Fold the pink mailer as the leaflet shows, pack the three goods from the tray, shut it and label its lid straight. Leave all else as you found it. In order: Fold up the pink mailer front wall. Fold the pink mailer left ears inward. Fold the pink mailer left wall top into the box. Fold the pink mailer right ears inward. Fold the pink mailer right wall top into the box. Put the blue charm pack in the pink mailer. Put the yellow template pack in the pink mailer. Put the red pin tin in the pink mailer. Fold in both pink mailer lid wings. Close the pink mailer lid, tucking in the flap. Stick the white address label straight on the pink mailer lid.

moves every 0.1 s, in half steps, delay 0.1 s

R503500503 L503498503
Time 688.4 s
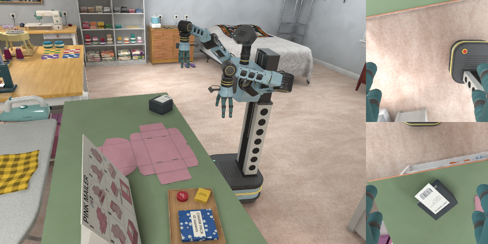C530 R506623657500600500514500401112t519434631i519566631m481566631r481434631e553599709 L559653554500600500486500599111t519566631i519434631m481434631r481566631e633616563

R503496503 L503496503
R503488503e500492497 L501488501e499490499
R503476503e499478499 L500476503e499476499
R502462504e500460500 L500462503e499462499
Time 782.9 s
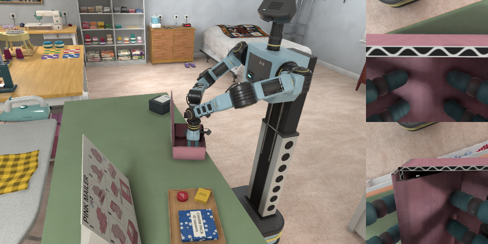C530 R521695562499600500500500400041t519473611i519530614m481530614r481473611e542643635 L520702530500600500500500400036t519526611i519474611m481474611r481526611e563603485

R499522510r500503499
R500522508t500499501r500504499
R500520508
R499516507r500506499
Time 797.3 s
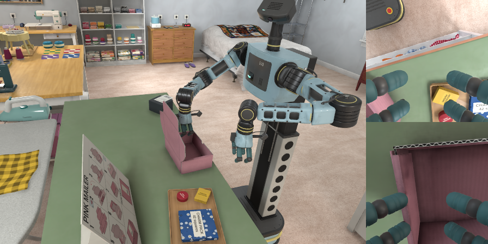C530 R508682535500600501531500405036t519474611i519527611m481526611r481474611e534632608 L563661459500600500501500400036t519527611i519474611m481473611r481526611e638595443

R501500501
R503510500500492500500
R503520500500486500500
R503528500500486500500
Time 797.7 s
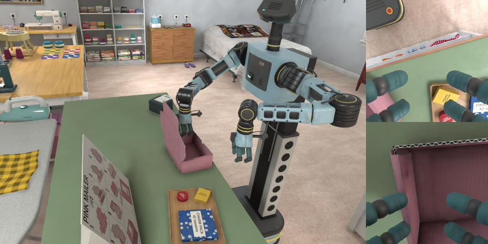C530 R508682535500600500532500405036t519474611i519527611m481526611r481474611e534632607 L563661459500600500501500400036t519527611i519474611m481473611r481526611e638595443

R501528501
R503530503r500499500
R502534504
R502532504t500498502r500497502
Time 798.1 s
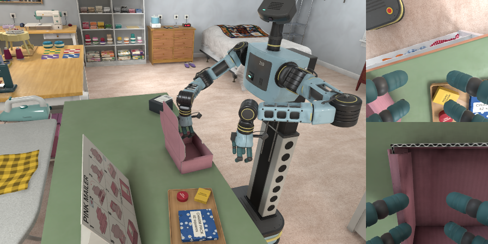C530 R508685535499600501538501407035t519475609i519527611m481526611r481476609e535633606 L564661460500600500501500400036t519527611i519474611m481473611r481526611e637594443

R500526503t500497503
R501510501t500496504r500495504 L497500500
R501490501t500495505r500495505
R501462501t500494505r500494505
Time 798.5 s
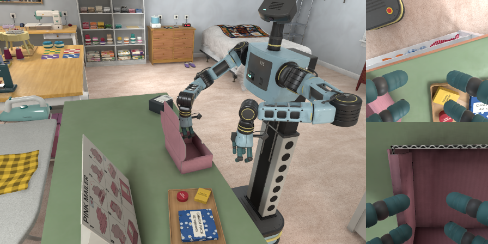C530 R508686535499600502538502408034t519476608i519527611m481526611r481476608e535633606 L564661460500600500501500400036t519527611i519474611m481473611r481526611e637594443

R503436508496500499500t500495504r500495504
R512416532496498499500t500498502r500499501
R525414560497494500500t500501499r500501499e478484561
R536430589500492500500t500502498r500502498e473478594
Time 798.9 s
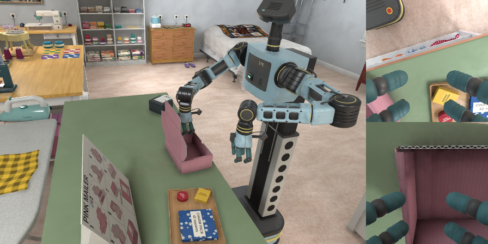C530 R509678536500600500538501408039t518471613i519527611m481526611r481472613e533632608 L563662459500600500501500400036t519527611i519474611m481473611r481526611e637595443

R544450612500490500500t500502498e473468618
R548464626501488499500e478460633
R553470633503488497500e491458636
R554472634501488496500e506464634
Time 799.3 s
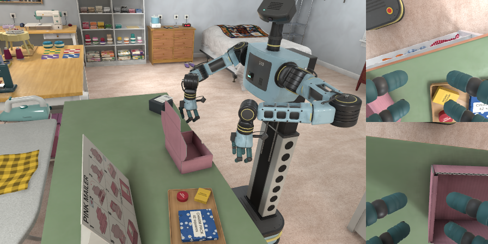C530 R514668551498600499543500410037t518473611i519527611m481526611r481473611e529628626 L563661459500600500501500400036t519527611i519474611m481473611r481526611e637594443

R557472634501488496500
R557472634503488497500
R556472633503486497500
R553470633503486497500
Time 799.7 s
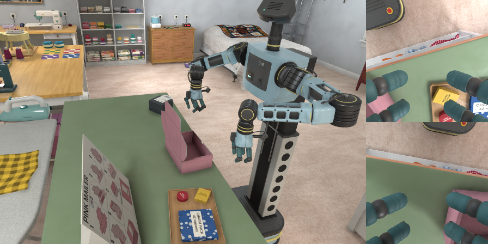C530 R524663575499600499550500413037t518473611i519527611m481526611r481474611e533621653 L563661459500600500501500400036t519527611i519474611m481473611r481526611e638595443

R551474626503488497500
R538480593
hold
R510496522501498499500
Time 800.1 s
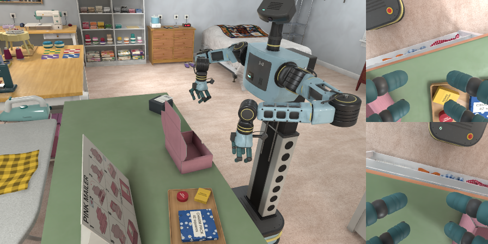C530 R530660592499600499555500416037t518473611i519527611m481526611r481474611e541615667 L563661460500600500501500400036t519527611i519474611m481473611r481526611e637594443

hold
R503500503
hold
hold
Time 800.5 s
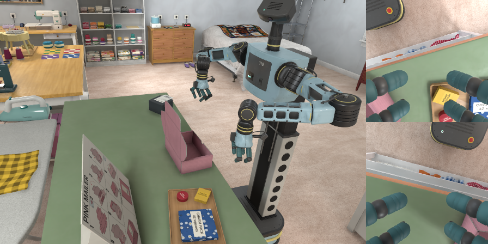C530 R531659594500600500555500417037t518473611i519527611m481526611r481474611e542614670 L563661459500600500501500400036t519527611i519474611m481473611r481526611e637594443

L499500510503500503500
L494504519509502505500
L486510533516504509500
L477512549524506516500
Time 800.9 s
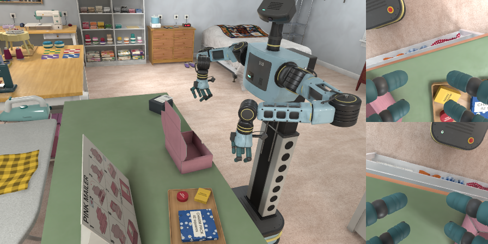C530 R532659594500600500555500417037t518473611i519527611m481526611r481474611e542614669 L563662461499600502500502400036t519527611i519474611m481473611r481526611e637595443

L470512567531508522500
L462508581538508529500
L456504592544506534500
L449496599549502541500
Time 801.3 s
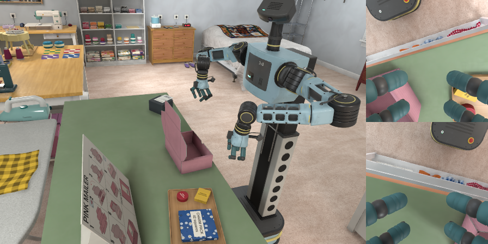C530 R532659594500600500555500417037t518473611i519527611m481526611r481474611e542614669 L558664470489598517495516401036t519527611i519474611m481473611r481526611e637595443

L442484601555496547500
L436472598558490552500
L428458586558480558500
L424448567556470561500
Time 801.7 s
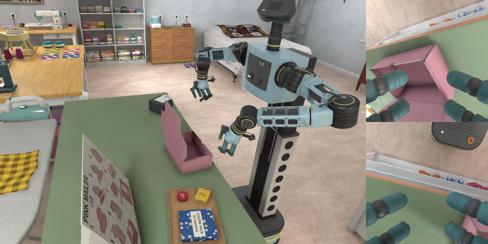C530 R532659594500600500555500417037t518473611i519527611m481526611r481474611e542614669 L548662487467584543489542410036t519527611i519474611m481473611r481526611e637596443

L421440540553456561500
L422438506546444560500
L425440470539432556500e510508504
L428446436527422554500e504508501
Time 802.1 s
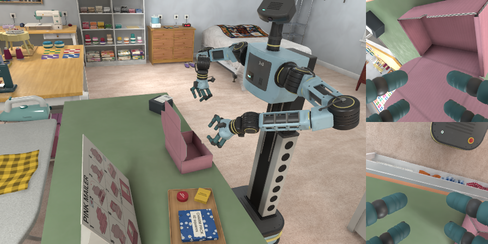C530 R532659594500600500555500417037t518473611i519527611m481526611r481474611e542614669 L534653496435554554488563423036t519527611i519474611m481473611r481526611e639597444

L435456404514414547500e493508499
L451472375498406536500e487508499
L476500350484400518500e484508499
Re500502500 L513536332474394493500e506546505
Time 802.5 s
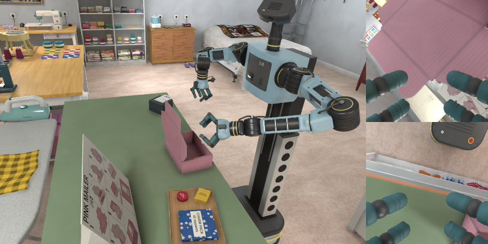C530 R532659594500600500555500417037t518473611i519527611m481526611r481474611e542614669 L522644482406527523503569428036t519527611i519474611m481473611r481526611e639599444

L560574328468392466500e510556509
L611608325467388438500e519560512
L672642311461378406500e531562514
L742670311459374372500e541562518
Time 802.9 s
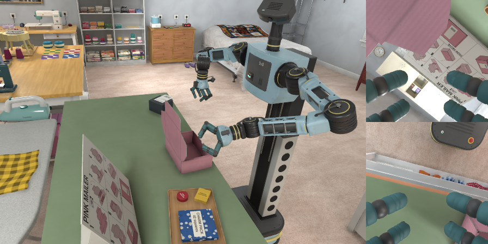C530 R532659594500600500555500417037t518473611i519527611m481526611r481474611e542614669 L522648463406528482532562429036t519527611i519474611m481473611r481526611e638601444

L797676336464386339500e548560521
L802652384483418324500e552560525
L743600441511460341500e545562527
L648546482536498382500e538564529
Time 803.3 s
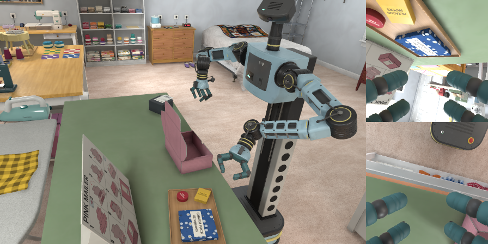C530 R532659594500600500555500417037t518473611i519527611m481526611r481474611e542614670 L556671438461564434589510456036t519527611i519474611m481473611r481526611e643608446

L579518498552518418500e533564529
L545504503558528444500e528554528
L533496505560534463500e524544527
L529490507558536477500e525536526
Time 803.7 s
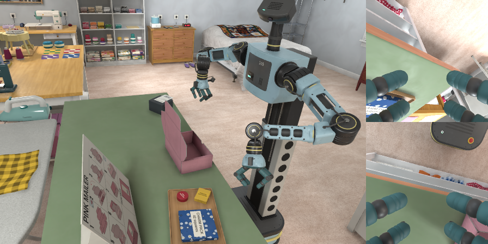C530 R532659594500600500555500417037t518473611i519527611m481526611r481474611e542614669 L575678436502588453581471450036t519527611i519474611m481473611r481526611e649617450

L526486507555536487500e524530524
L523482507547534496500e521524521
L519482506540530501500
L516482506533526505500
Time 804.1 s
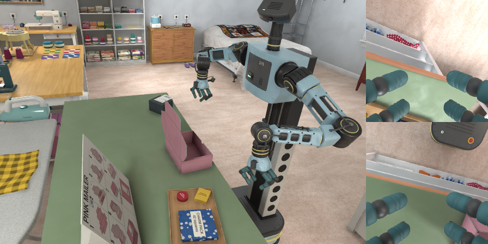C530 R532659594500600500555500417037t518473611i519527611m481526611r481474611e542614669 L580677438505598481566483427036t519527611i519474611m481473611r481526611e653623455

L513484504527520506500
L510486504519516506500
L509490502511510502500
L506494503506506503500
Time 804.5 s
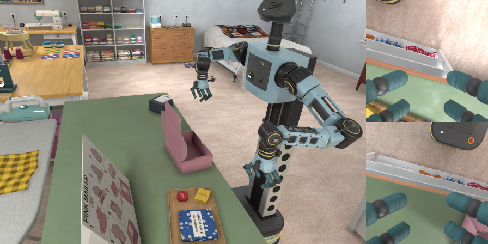C530 R532659594500600500555500417037t518473611i519527611m481526611r481474611e542614669 L582674439501600498556498417036t519527611i519474611m481473611r481526611e656625457

hold
hold
hold
hold
B500503497
